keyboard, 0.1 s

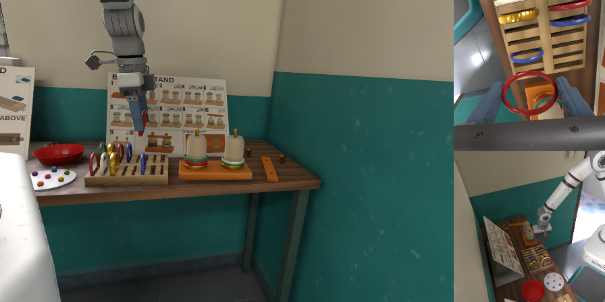R -206 139 610, 10 99 8, -13 -7 99, 67. Base. Camera 302, 2 32 95, 100 -7 0

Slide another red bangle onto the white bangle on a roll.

> d12 r5 w3 i1 e1 j4 x4
